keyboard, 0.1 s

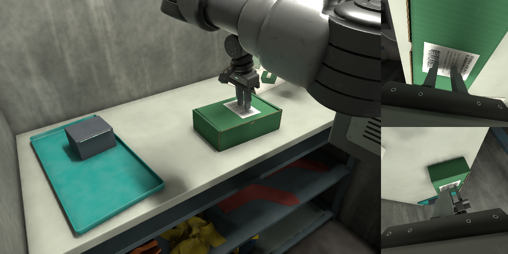R 317 350 956, -56 66 -50, 58 -13 -80, 0. L 163 426 805, 12 99 7, -47 0 88, 28. Base. Camera 523, -2 54 84, 100 4 0

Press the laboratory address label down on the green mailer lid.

L> a2 f7 w2
